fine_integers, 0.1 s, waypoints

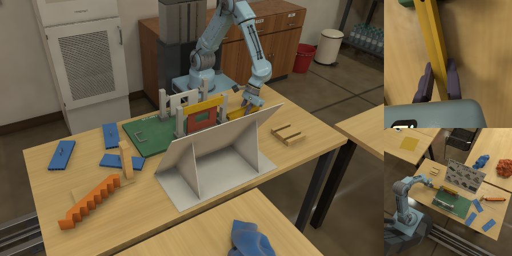R 500 -57 29, 3 -44 -90, -100 -7 0, 22. Base. Camera 1393 -872 809, -68 42 -60, 51 86 2
50040,-5701,2900,20470,-19006,4712,2151,0,0,0

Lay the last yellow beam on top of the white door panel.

50040,-5701,3700,20428,-18955,4757,1167,0,-51,0
